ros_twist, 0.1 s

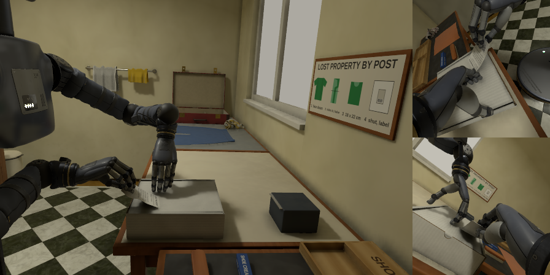R 389 -52 132, 75 14 -64, 63 11 76, 0, tips 15 41 123, 22 52 125, 4 53 125, -12 47 121, -28 49 110. L 446 70 98, -12 16 -98, -9 98 17, 78, tips 15 0 124, 21 -94 126, 4 -93 125, -12 -94 121, -27 -94 108. Base. Camera 556 -754 442, 5 97 -23, 100 -4 5

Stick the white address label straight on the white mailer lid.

right_twist: {linear: {x: 0.008, y: 0.000, z: 0.016}, angular: {x: 0.00, y: 0.00, z: 0.00}}
right_gripper: {position: 0.000}
right_thumb: {thumb_x: 0.000, thumb_y: 0.000, thumb_z: 0.000}
right_index: {index_x: 0.000, index_y: 0.000, index_z: 0.000}
right_middle: {middle_x: 0.003, middle_y: -0.013, middle_z: -0.003}
right_ring: {ring_x: 0.000, ring_y: 0.000, ring_z: 0.000}
right_little: {little_x: 0.000, little_y: 0.000, little_z: 0.000}
left_twist: {linear: {x: 0.000, y: 0.000, z: 0.010}, angular: {x: 0.00, y: 0.00, z: 0.00}}
left_gripper: {position: 0.082}
left_thumb: {thumb_x: 0.000, thumb_y: 0.000, thumb_z: 0.000}
left_index: {index_x: 0.000, index_y: 0.000, index_z: 0.000}
left_middle: {middle_x: 0.000, middle_y: 0.000, middle_z: 0.000}
left_ring: {ring_x: 0.000, ring_y: 0.000, ring_z: 0.000}
left_little: {little_x: 0.000, little_y: 0.000, little_z: 0.000}
cmd_vel: {linear: {x: 0.000, y: 0.000}, angular: {z: 0.00}}
